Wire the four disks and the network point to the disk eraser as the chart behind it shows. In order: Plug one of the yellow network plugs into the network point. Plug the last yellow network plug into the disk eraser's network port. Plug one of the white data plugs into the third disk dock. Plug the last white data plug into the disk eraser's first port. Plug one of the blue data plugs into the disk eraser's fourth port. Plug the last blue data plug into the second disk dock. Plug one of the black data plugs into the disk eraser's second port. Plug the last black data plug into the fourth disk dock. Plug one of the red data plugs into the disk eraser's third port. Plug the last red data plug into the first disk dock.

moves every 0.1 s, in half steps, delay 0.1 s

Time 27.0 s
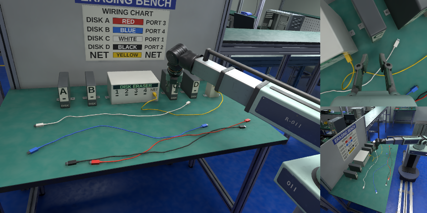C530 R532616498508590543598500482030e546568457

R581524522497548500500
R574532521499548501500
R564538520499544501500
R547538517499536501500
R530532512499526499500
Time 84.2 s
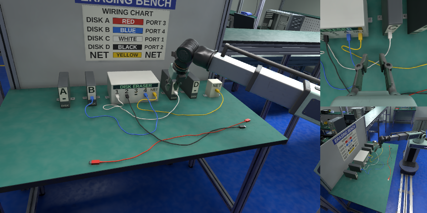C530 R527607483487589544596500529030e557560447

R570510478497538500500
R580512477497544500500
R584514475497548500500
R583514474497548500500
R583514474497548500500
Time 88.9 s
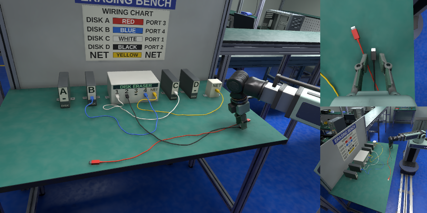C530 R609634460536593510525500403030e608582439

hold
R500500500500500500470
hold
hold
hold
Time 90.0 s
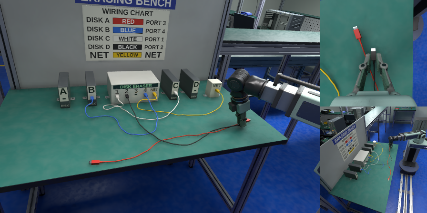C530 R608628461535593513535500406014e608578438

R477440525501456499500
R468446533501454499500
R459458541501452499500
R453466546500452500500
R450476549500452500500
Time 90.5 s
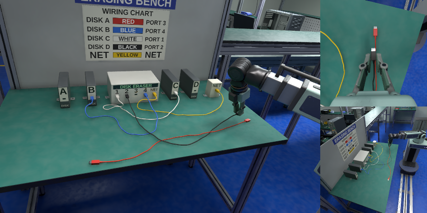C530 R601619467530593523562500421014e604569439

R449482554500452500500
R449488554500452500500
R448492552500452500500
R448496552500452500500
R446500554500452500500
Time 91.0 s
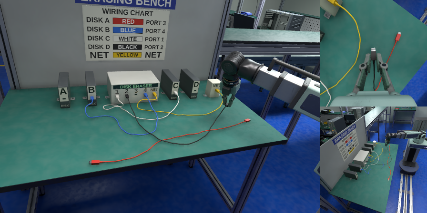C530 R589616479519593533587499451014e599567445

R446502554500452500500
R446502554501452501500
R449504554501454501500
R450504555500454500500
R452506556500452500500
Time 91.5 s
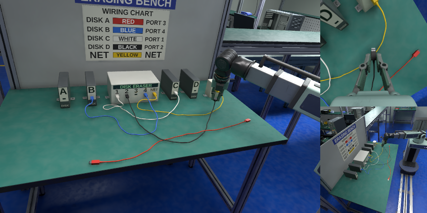C530 R579617490508593537598500480014e594567453

R452508556500452500500
R456512558500452500500
R458514559500452500500
R463518559500454500500
R469520556501456501500
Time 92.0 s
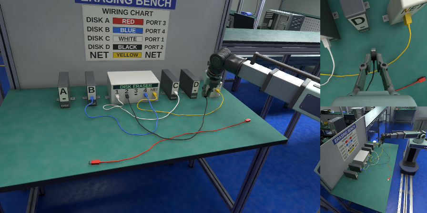C530 R569619502495593537599499515014e591569465

R477520547501466501500
R485516536500476500500
R492510520500486500500
R496506510
hold
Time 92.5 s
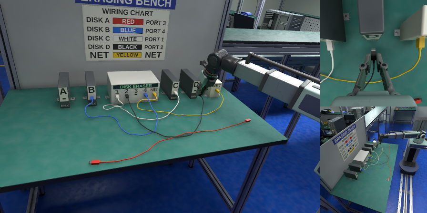C530 R566622509488593536595499533014e591572472

hold
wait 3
R496498516
R491498530
R490498534499500501500
R491500527
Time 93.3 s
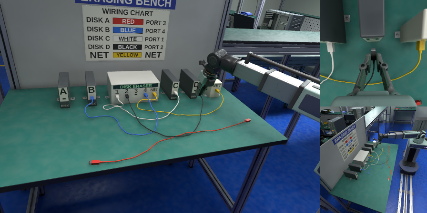C530 R565622512488593536595500533014e590572475

R495500520
R496500518
R496500518
R493500521503500500500
R492502526
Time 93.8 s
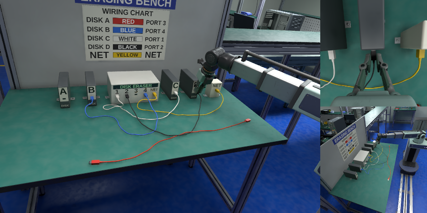C530 R564622515488593534594500533014e588572479

R491502527507502501500
R491502527
hold
R493502519506500503500
hold
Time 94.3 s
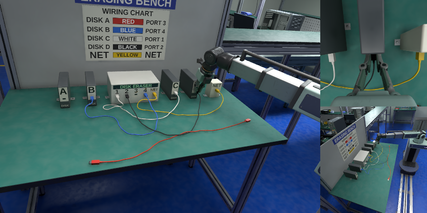C530 R564622517488593535595500532014e588572480

hold
R496500513504500501500
R497500506503500500500
R500500500
R501500496500500500500
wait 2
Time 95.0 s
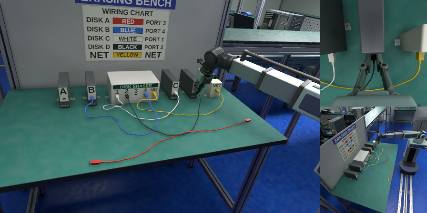C530 R564622517488593535595500532014e588572479

hold
R501500499
R500500503500500500516
hold
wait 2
R501496499
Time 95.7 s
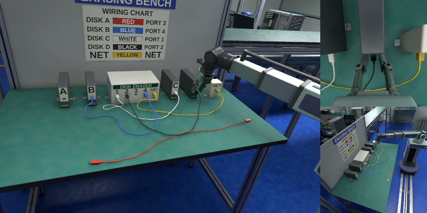C530 R564622517488593535595500532030e588572479

R505480491500504500500
R512464478500510500500
R529458461500524500500
R548462446500536500500
R563474436500544500500
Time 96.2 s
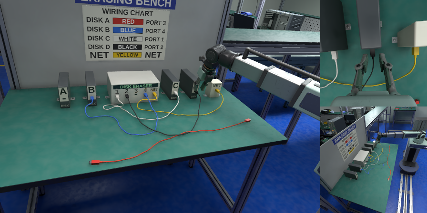C530 R568616512492593537598500522030e590567474

R570486432500548500500
R573496432500548500500
R576500432500550500500
R577504433500550500500
R577506433500550500500
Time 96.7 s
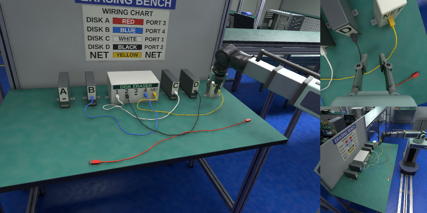C530 R582615499503593537599500490030e599566460

R576510434499548499500
R576510434499548499500
R576514434499548499500
R576516434500550500500
R578518436500550500500
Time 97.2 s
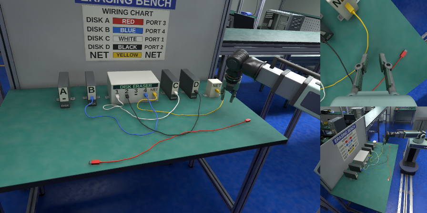C530 R598617485516593533589500455030e608568448

R576522437500550500500
R575528441499548499500
R568534449499544499500
R553536465499536499500
R536532479500526500500
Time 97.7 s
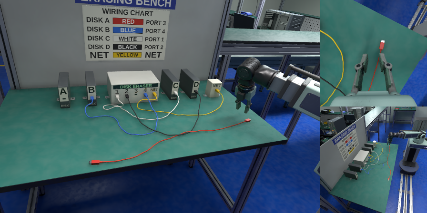C530 R614622473527593526569500427030e618573441

R518520492
R507510496
hold
hold
hold
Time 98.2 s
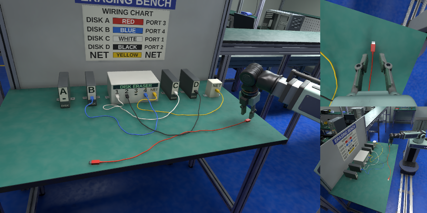C530 R617626471529593523562500422030e619575441

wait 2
R513518515500512500500
R526536528500520500500
R526544528500520500500
R516540515
R504530504
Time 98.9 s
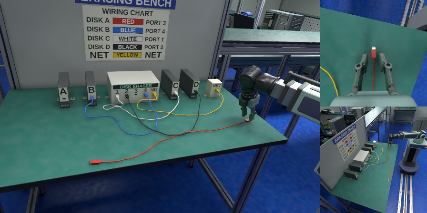C530 R621632474531593520554500416030e621580445

R500522500
R500512500
hold
hold
R500500500500500500470
hold
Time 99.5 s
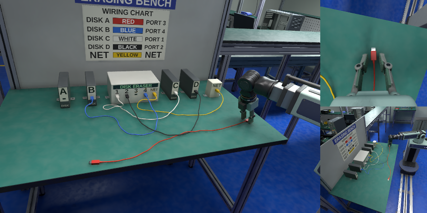C530 R621635475531593520554500416030e621582445

hold
hold
hold
hold
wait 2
R499480501500494500500
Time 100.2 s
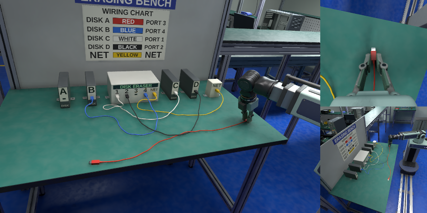C530 R621635475531593520554500416014e621582445

R496460504500486500500
R482442516500474500500
R465436528501464499500
R449444542501456499500
R436454550501454499500
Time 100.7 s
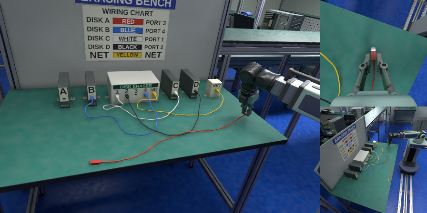C530 R616624478527593526569500428014e618574446

R428468556500452500500
R421476554500454500500
R416484545500454500500
R410488533500454500500
R406490521500452500500
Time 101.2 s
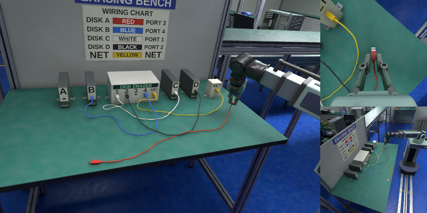C530 R599619489517593534589500455014e608569453

R404492511500452500500
R402494504500452500500
R402494498500454500500
R402496493499454501500
R402496490500454503500
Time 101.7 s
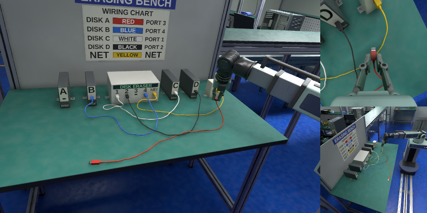C530 R579617489505593537599499488014e595568453

R403498486500454503500
R402498484500454500500
R403500483500454500500
R400500480500454500500
R393500476499464501500
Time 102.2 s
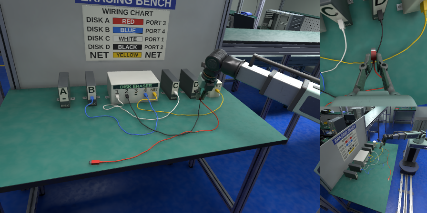C530 R556617486491593537597499525014e583567451

R382498471500476500500
R373500468
R369500467
R368500468
R369500469
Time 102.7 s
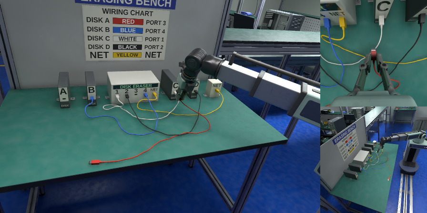C530 R529617479489593536595499532014e560567447

R368502471
R368504474
R368508482
R370512492
R379520514
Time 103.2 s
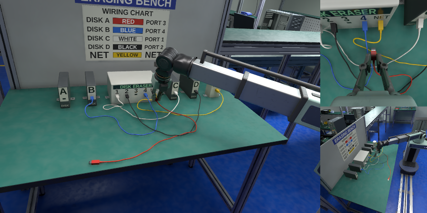C530 R503618475489593536595499532014e533568444

R393526534
R425528544
R457522542
R482514527
hold
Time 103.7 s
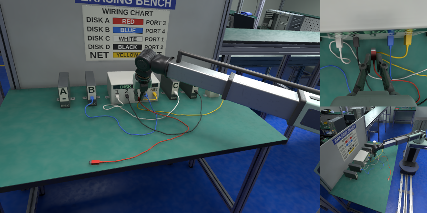C530 R488623482489593536595499532014e518572451

hold
hold
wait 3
R496498516499500501500
R492498528
R491498533
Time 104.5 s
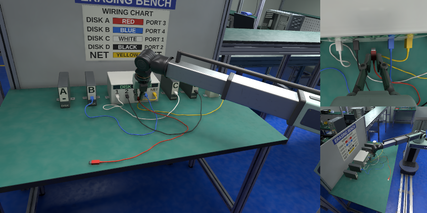C530 R488623484488593536595500532014e517572454

R492500526
R495500520
R496500518
R493500519
R493500521503500500500
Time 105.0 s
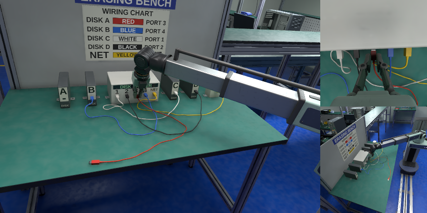C530 R486623488488593535595500532014e516572458

R492502526504500501500
R489502529
R491502527506500503500
hold
hold
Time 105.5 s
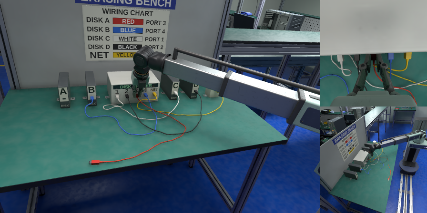C530 R486623490488593535595500532014e515572460

R496500513
R497500506503500500500
R500500500
R503500497
hold
R504500498500500500500
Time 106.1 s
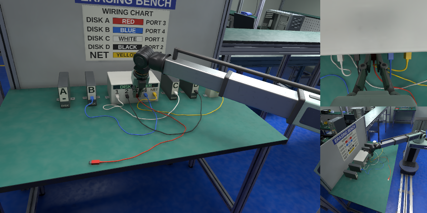C530 R486623490488593535595500532014e515572459

hold
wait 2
R501500501
R500500503499500499516
hold
hold
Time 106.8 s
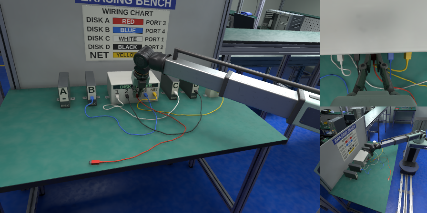C530 R486623490488593535594500533030e515572459

hold
R500496500
R503482494
R505466483
R512446464
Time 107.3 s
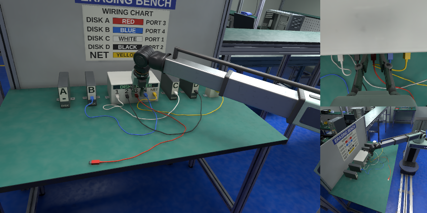C530 R486620488488593535594500533030e515570459

R518434446
R524434431
R526444423
R521460434
R516476451
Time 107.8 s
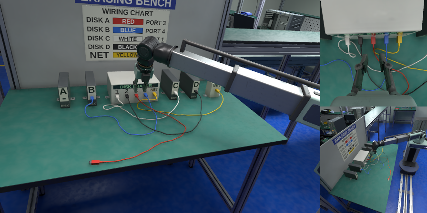C530 R491608475488593535594500533030e520559446

R509488473
hold
hold
hold
B502500500
B509500500
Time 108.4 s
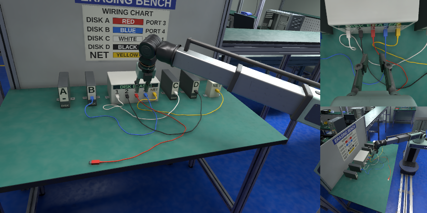C530 R492607472488593535594500533030e521558443

B522500500
B537500500
B550500500
B557500500
B559500500
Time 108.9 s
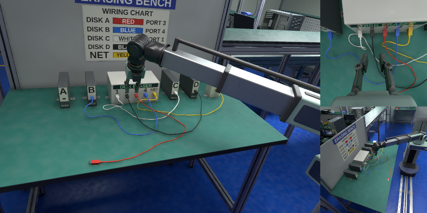C530 R476607466488593535594500533030e502558436

B555500500
B546500500
B533500500
B518500500
hold
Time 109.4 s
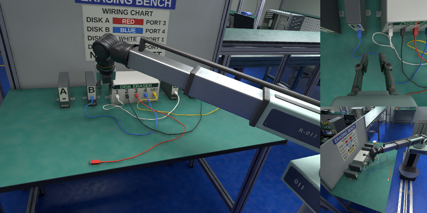C530 R452607458488593535594500533030e481558429

hold
hold
hold
hold
hold
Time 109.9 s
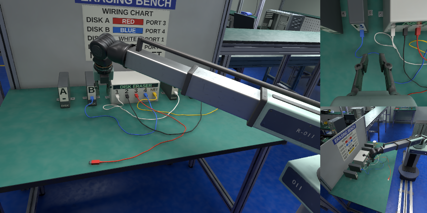C530 R452607458488593535594500533030e482558429

R502502486500492500500
R506506470500484500500
R511508447501472501500
R515512435501464501500
R516512425501458501500
R516514422501456501500
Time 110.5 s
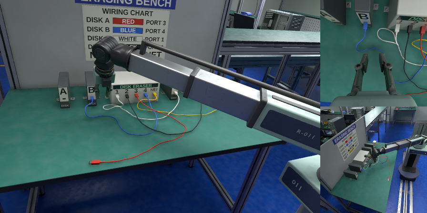C530 R454608450482593533588500548030e488559421

R515514420501456501500
R516514422503456503500
R516514422503454503500
R516514422501454501500
R516514422501454501500
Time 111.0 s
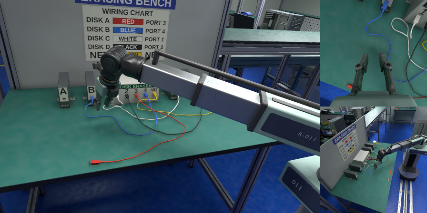C530 R457611433471592527567500574030e499563409

R516516422501456501500
R516516419500456503500
R516516422500456503500
R516518422500456503500
R516518422501454501500
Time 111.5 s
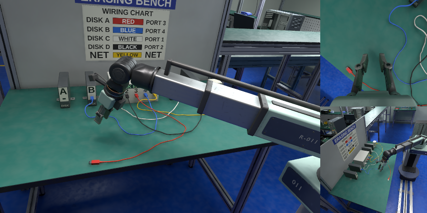C530 R461615415462591515537500593030e507566399

R515520420500454503500
R514520422500454503500
R514522422499456501500
R512524423499456501500
R511530428499456501500
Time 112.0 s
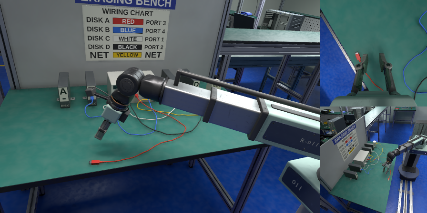C530 R464619398457590502504500600030e513570391

R510532435500458503500
R504532449500468503500
R502528466499478501500
R498518484500488500500
hold
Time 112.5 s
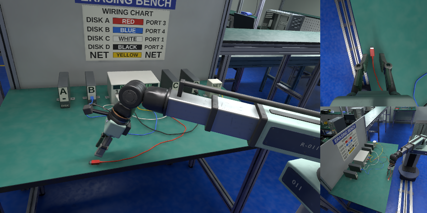C530 R466625388457590493483500599030e515576387

R499502499500498500500
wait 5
R501500501
hold
hold
R501500501
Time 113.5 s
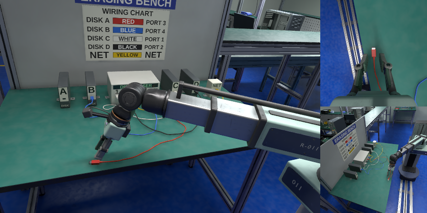C530 R466626388457590492481500598030e515576388

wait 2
R496518499
R489536497
R489544497
R493540499
R500530500
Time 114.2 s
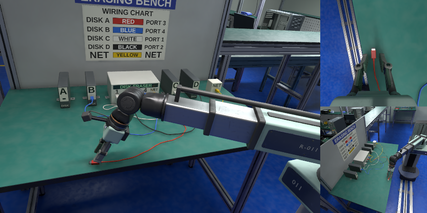C530 R464632387457590492481500598030e513581387

R500520500
R500512500
hold
hold
R500500500500500500470
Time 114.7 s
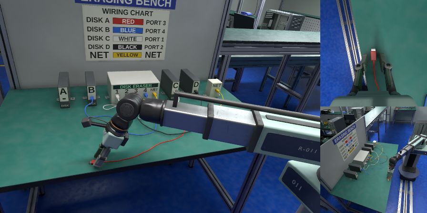C530 R464635387457590492481500598030e513584387

hold
hold
hold
hold
hold
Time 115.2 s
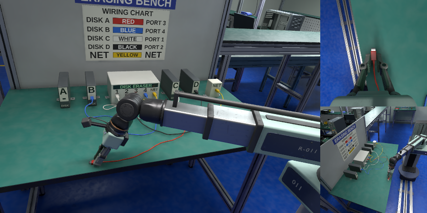C530 R464635387457590492481500598014e513584387

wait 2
R499480501500506500500
R497460506500514500500
R485438519500526500500
R471430533500536500500
R455434551500542500500
R444446562500544500500
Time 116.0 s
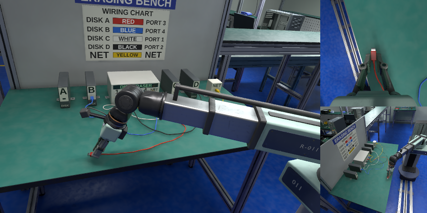C530 R461625391456590499497500600014e510574388

R435462571500546500500
R431472575500546500500
R430482577500546500500
R431488578501546501500
R431494578501546501500
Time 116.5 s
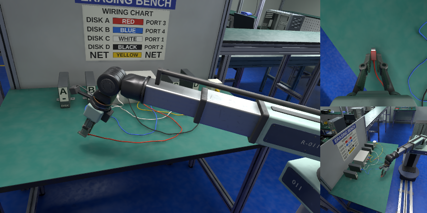C530 R446617408459590514533500594014e494568395

R431496578501546501500
R431500578500544500500
R431500578500544500500
R433502580500544500500
R433502580500546500500
